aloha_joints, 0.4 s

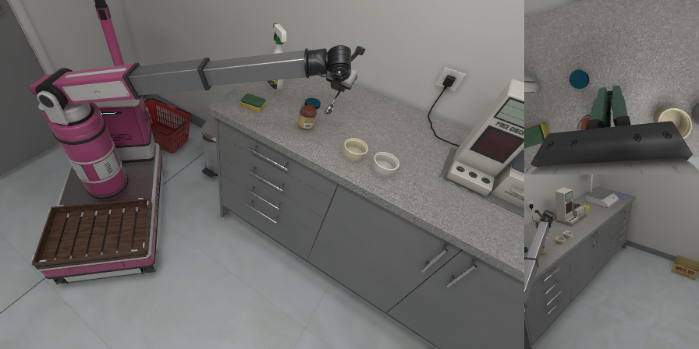R joints -69 107 285 337 35 -89 119, 268 1120 194, -43 44 -78, 71 70 0, 8. Camera 1193 615 796, -64 16 -75, 17 98 7
[-1.196, 1.859, 0.285, 0.337, 0.603, -1.550, 2.070, 0.09]

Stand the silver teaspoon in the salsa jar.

[-1.159, 1.873, 0.256, 0.308, 0.894, -1.443, 2.038, 0.00]
